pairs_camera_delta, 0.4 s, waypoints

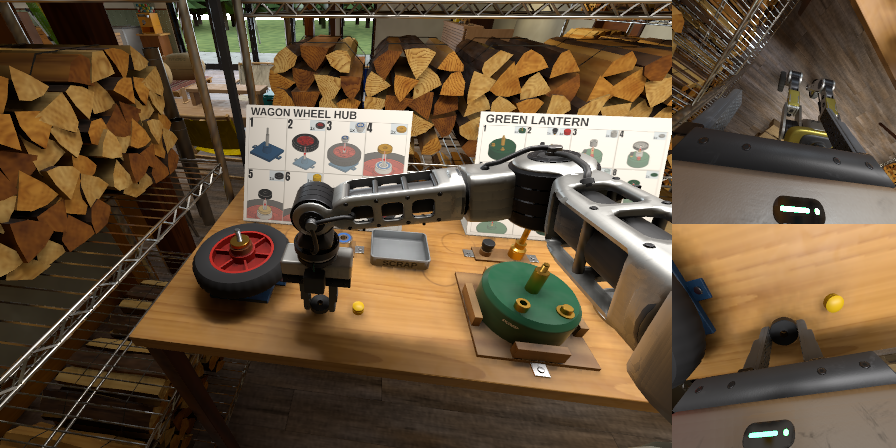R -29 144 537, 0 80 60, 99 7 -9, 35. L -293 117 115, 0 80 60, 91 -24 32, 110. Base. Head -24 37. Camera 474, 0 -80 -60

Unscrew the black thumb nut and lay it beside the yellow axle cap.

R: position x=+0 y=+17 z=+12 rotation rx=+0.1 ry=+0.3 rz=+0.3 grip=+21 | L: position x=+0 y=+0 z=+0 | base forward=+0 left=+0 turn_left=+0.0
